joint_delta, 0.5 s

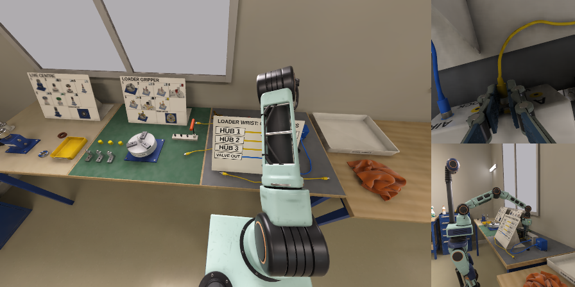R joints -4 62 -27 68 25 63 -24, 611 -117 903, -13 -1 -99, 0 100 -1, 14. Torso joints 431. Base. Camera -5 141 1560, 62 5 -79, 8 -100 0

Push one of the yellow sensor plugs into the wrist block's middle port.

R502505499489499510506523 B500500500
